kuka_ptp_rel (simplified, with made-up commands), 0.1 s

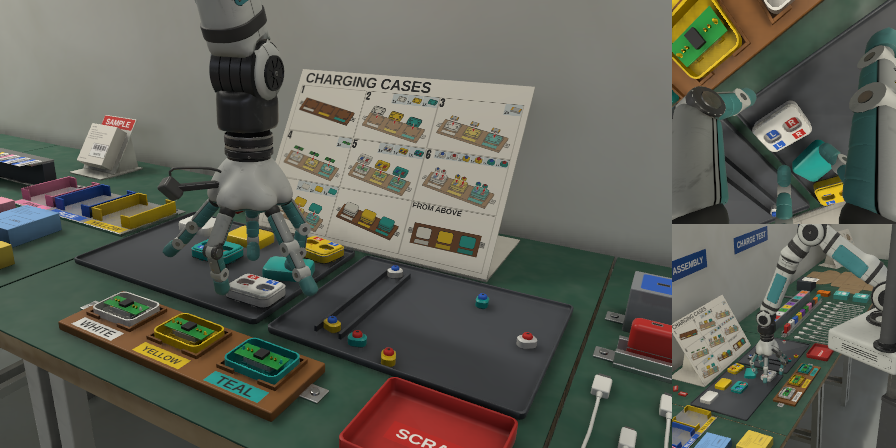R joints -28 47 110 1 23 4, 479 226 49, -1 0 -100, 92 40 -1, 95, tips 0 -61 147, 110 -36 132, 31 43 147, -31 43 147, -111 -36 131. Torso joints 781. Base. Camera 136 -395 370, 58 74 -35, 79 -61 2

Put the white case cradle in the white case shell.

PTP_REL {A1 0.03, A2 0.04, A3 0.03, A4 0.00, A5 -0.08, A6 -0.03}
GRIP(79.6)
SET_thumb({thumb_x 0.0, thumb_y 2.7, thumb_z 0.0})
SET_middle({middle_x 2.0, middle_y 1.5, middle_z 0.0})
SET_ring({ring_x 1.0, ring_y -0.8, ring_z 0.0})
